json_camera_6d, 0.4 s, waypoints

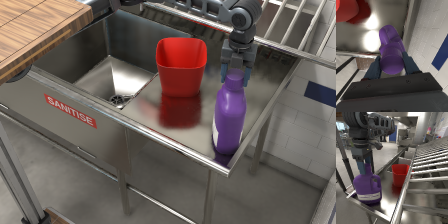R 203 -99 1145, 0 71 71, 96 19 -20, 57. Camera 1891, -1 -70 -72
{"arm": {"position": [0.203, -0.099, 1.145], "rotation": [0.276, -0.681, 0.678, 0.961, 0.194, -0.197], "gripper": 0.057}}

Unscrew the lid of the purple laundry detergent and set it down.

{"arm": {"position": [0.203, -0.095, 1.153], "rotation": [-0.514, -0.606, 0.607, 0.857, -0.379, 0.348], "gripper": 0.048}}
